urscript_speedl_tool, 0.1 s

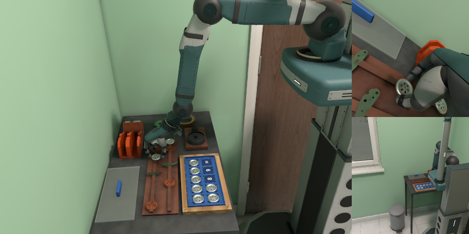R -124 705 896, -3 100 -5, -99 -2 15, 21, tips 15 20 124, 15 69 126, 7 44 74. Base. Camera 1550, -3 51 86, 100 6 0

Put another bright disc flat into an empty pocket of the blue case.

speedl(in_tool([0.000, 0.000, 0.000, 0.00, 0.00, 0.00]), a=5)
rq_move(241)
set_thumb([0.000, 0.000, 0.000])
set_index([-0.007, -0.017, -0.001])
set_middle([0.000, 0.000, 0.000])
set_base([0.000, 0.000, 0.00])
